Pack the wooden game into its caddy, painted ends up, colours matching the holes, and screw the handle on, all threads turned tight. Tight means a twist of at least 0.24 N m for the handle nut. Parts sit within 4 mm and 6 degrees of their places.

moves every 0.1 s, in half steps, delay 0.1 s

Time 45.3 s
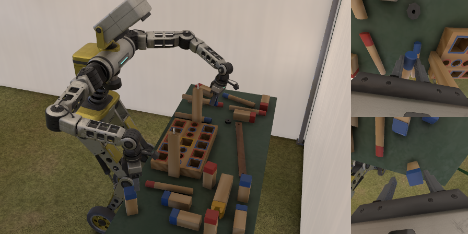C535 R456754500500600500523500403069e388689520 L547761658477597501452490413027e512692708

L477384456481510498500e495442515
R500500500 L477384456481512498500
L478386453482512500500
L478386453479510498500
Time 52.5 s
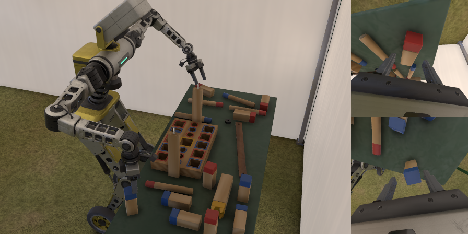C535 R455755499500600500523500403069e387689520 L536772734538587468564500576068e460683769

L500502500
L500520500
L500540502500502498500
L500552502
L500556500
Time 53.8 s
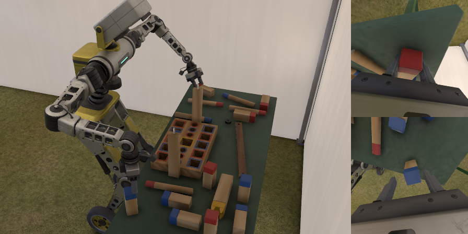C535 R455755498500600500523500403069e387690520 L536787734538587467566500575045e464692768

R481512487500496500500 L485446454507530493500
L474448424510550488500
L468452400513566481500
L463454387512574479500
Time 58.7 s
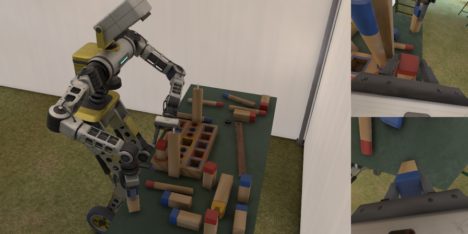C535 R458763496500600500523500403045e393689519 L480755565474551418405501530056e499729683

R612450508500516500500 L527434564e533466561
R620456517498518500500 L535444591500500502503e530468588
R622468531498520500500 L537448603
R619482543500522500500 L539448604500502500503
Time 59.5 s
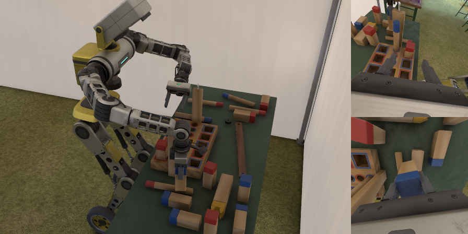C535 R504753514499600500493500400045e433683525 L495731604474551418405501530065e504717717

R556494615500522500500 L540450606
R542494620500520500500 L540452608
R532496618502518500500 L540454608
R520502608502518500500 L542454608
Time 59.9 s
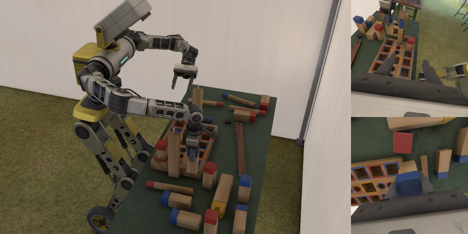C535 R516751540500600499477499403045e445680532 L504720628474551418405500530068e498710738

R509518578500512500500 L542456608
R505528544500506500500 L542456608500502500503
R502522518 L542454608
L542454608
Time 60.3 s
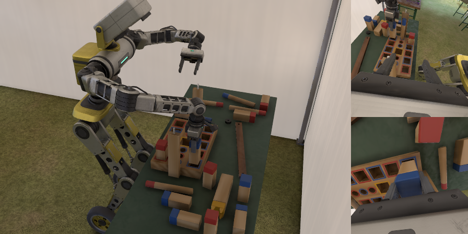C535 R518756555500600500469500405045e452681537 L514709655474551418405500531071e486702754

L542454610
L542454610
L542454606
L538458598
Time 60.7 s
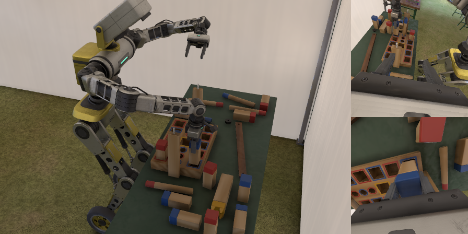C535 R518756555500600500470500405045e451681537 L522699679474551418405500531071e480697760

L530468578498500502500
L521478553
L513490526
L505498507
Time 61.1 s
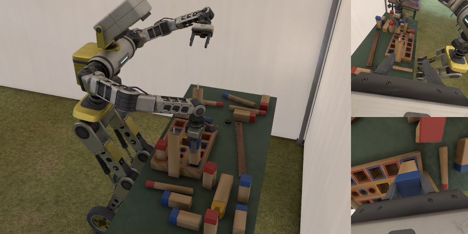C535 R518756555500600500470500405045e451681537 L527694691473550418405500531071e480696760

hold
L500500500
hold
R500502500
R500508500
R500516500
R498522500
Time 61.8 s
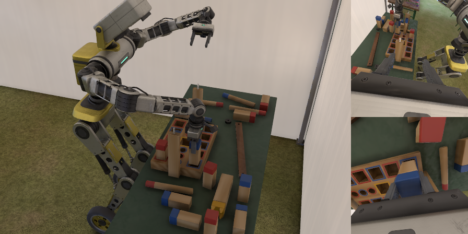C535 R518757554500600500470500405045e452682537 L527694691473550418405500531071e480696759

R498532500
R500540500
R500538500
R500528500500500500511
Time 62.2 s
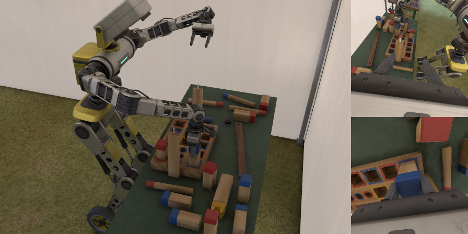C535 R518765554500600500469500405045e453686537 L527694691473550418405500531071e480696759

R500514500
hold
hold
R500496500
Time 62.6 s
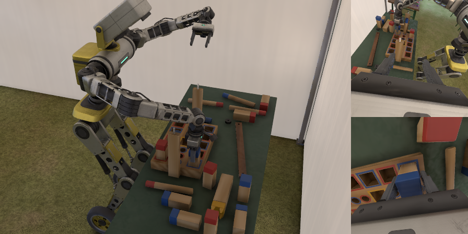C535 R518768554500600500469500405056e453687538 L527694691473550418405500531071e480696759

R500472500e500482500
R502444498e493466497 Le498494502
R505430487500500498500
R512436469499500496500
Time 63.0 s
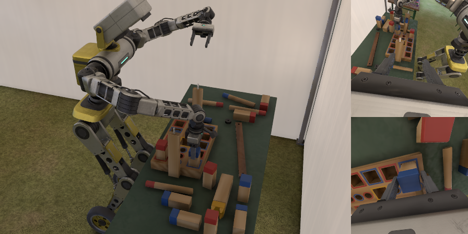C535 R518759554500600500469500405056e452681537 L527694691473550418405500531071e480695760

R526460436498500490500
R535484401495500483508
R527500378491500477500
R511506373491500473512
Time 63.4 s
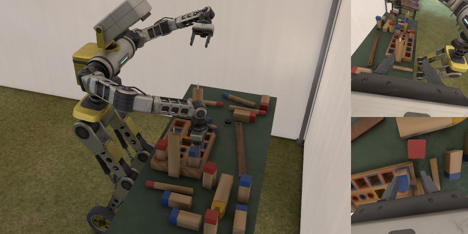C535 R524752541508600498469500405058e449681535 L527694691473550418405500531071e480695760

R481520384490500471500
R454536401490500471500
R428550427491500473500
R410560449491500475500e390514459
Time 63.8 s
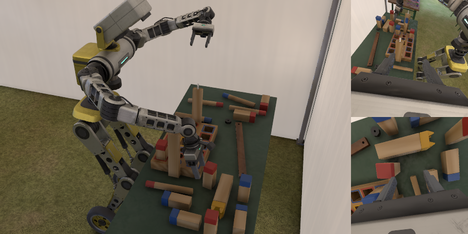C535 R518758513531595490469500405070e429686523 L527694691473550418405500531071e480695760

R398560469494500479500e382516469
R399552484494500481500e386520480
R417540492495500487500
R443524499498500492500
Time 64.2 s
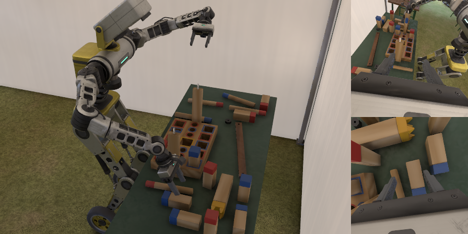C535 R496770507545588485469500405070e406690518 L527694691473550418405500531071e480695760

R469512500499500496500
R490506500
hold
hold
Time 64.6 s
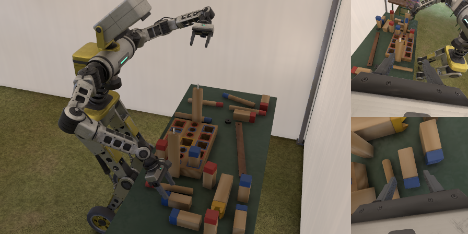C535 R491772507548587485470500405070e401691518 L527694691473550418405500531071e480695760

R500520498
R502540500
R500554500
R500554500
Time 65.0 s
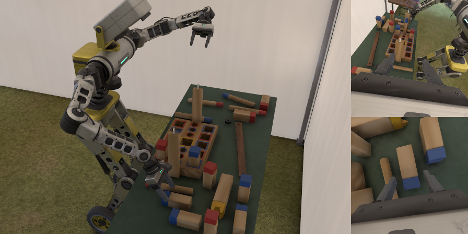C535 R491778507547587485470500405070e405692518 L527694691473550418405500531071e480695760

R500546500
R500532500500500500463
R500516500
hold
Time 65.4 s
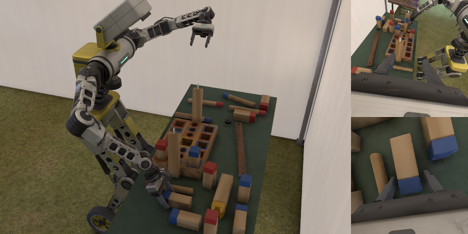C535 R491787507547587485470500405047e409695519 L527694691473550418405500531071e480695760

hold
R500496500
R502474502
R507444505496498501500
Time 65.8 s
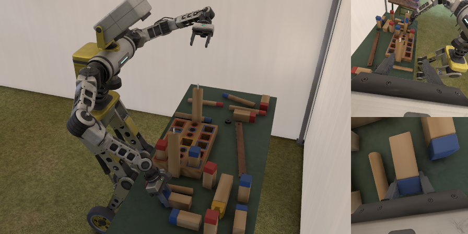C535 R491787507547587485470500405045e409695519 L527694691473550418405500531071e480695760

R517414513491494504500
R527394523485490509500
R533384530482488512500
R533382532480486512500
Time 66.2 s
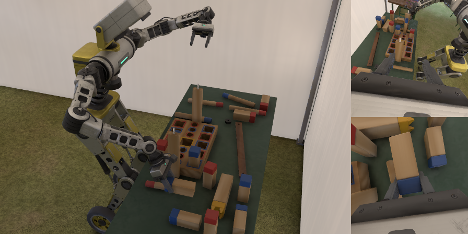C535 R496764511543588479476488404045e405689518 L527694691473550418405500531071e480695760

R533382532480484512500
R531384535478484515500
R533390542475482519500e557450511
R537396552470478524500
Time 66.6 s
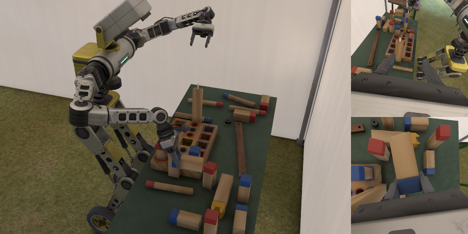C535 R503738519536588469491470405045e414681520 L527693691473550418405500531071e480695760

R540412567462470536500
R537432584456462547500
R525448595454460554500
R507458598457460560500e609444584
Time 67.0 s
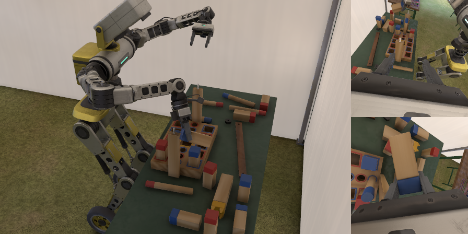C535 R510722537517584448530445422045e438668531 L527694691473550418405500531071e480695760

R487468600462462565500e596450591
R473476599467464568500e579448600
R459486592473468567500e562446604
R453498581477476560500e546456599
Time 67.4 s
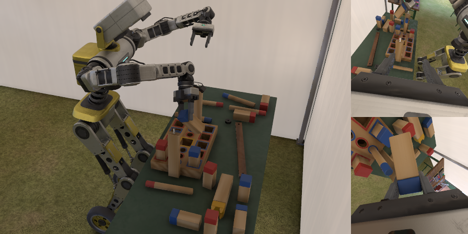C535 R505717559495570429575456451045e456656553 L527694691473550418405500531071e480695760

R454532564485482548500e542486579
R455568552490488541500e546524556
R454592546491490538500
R454600546493490536500
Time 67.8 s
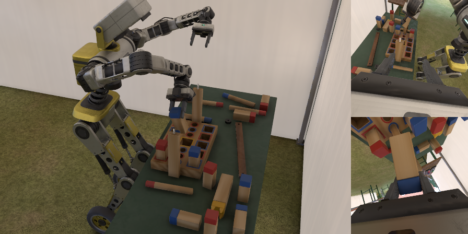C535 R494730571481558421591480464045e466660567 L527693691473550418405500531071e480695760

R454596544494492532500
R458590537495494527500
R472572524500496518500
R486552511500498510500
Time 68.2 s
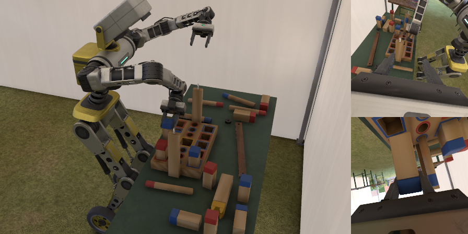C535 R486747579474550418595498469045e473672574 L527694691473550418405500531071e480695760

R495526503
R498508500
hold
hold
R500502502
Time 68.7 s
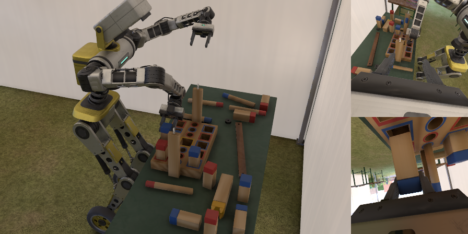C535 R485753579473550418595500469045e475678576 L527694691473550418405500531071e480695760

R500508502
R500516500
R500522500
R500532500
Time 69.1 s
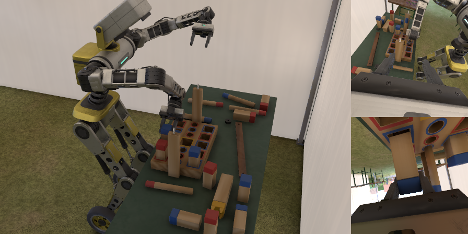C535 R485755579473550418595500469045e475679577 L527694691473550418405500531071e480695760

R500540500
R500536500
R500528500502500500510
R500516500502500500507
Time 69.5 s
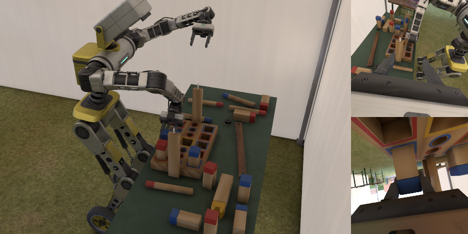C535 R485763579473550418595500469047e476685578 L527694691473550418405500531071e480695760

R500500500
R500470500
R500444500
R496434491507494503500
